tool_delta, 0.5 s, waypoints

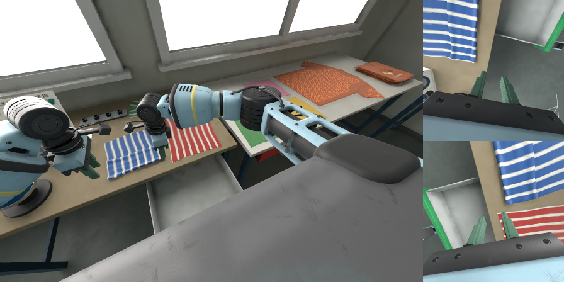R -204 469 337, -12 99 -5, -42 0 91, 35. L -365 397 213, -8 100 -2, 41 1 -91, 32. Base. Head -25 50. Camera 1386, 0 77 64, 100 0 0

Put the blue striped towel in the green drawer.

R501498499500500500500 L500502499500500500500 B520499500 E500500
